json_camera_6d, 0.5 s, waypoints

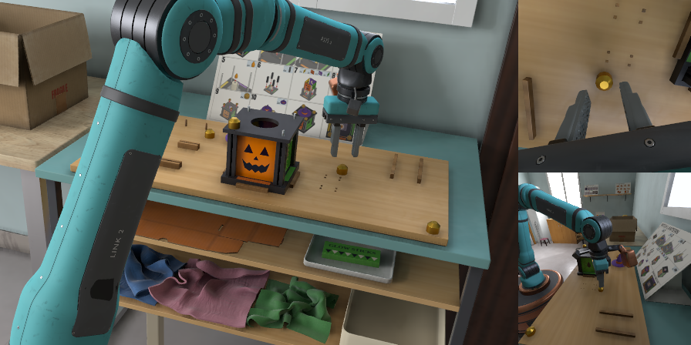R 190 -49 1340, -7 90 44, -99 0 -14, 37. Camera 607, 7 -90 -44
{"arm": {"position": [0.190, -0.049, 1.340], "rotation": [0.124, 0.446, -0.886, -0.990, -0.003, -0.140], "gripper": 0.037}}

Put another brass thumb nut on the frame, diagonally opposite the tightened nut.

{"arm": {"position": [0.188, -0.013, 1.358], "rotation": [0.156, 0.446, -0.882, -0.986, 0.009, -0.169], "gripper": 0.037}}
